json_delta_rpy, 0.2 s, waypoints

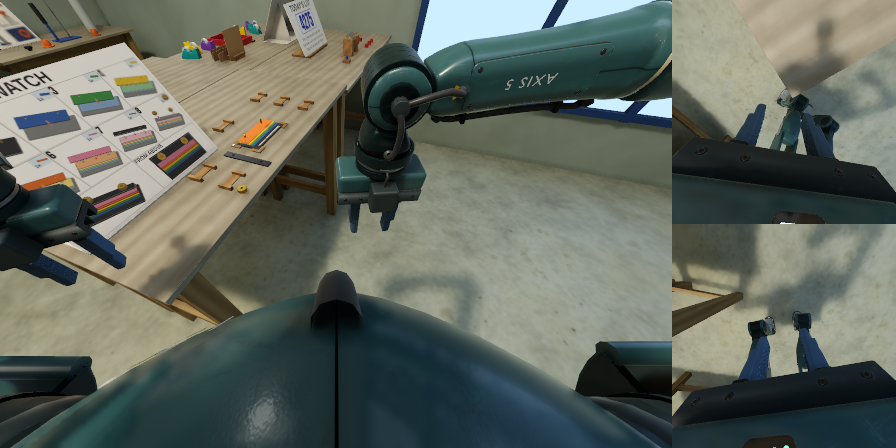R 343 -56 122, 0 0 -100, 8 -100 0, 42. L 255 349 131, -1 0 -100, 43 -90 -1, 50. Base. Head 0 52. Camera 105 1 419, 62 0 -78, 0 -100 0

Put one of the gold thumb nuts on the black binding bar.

{"right": {"position": {"x": -0.6, "y": -0.8, "z": 0.1}, "rotation": {"roll": 0.0, "pitch": 0.1, "yaw": -0.2}}, "left": {"position": {"x": -0.3, "y": -0.3, "z": 0.6}}, "base": {"forward": -7.1, "left": 23.2, "turn_left": -1.0}}
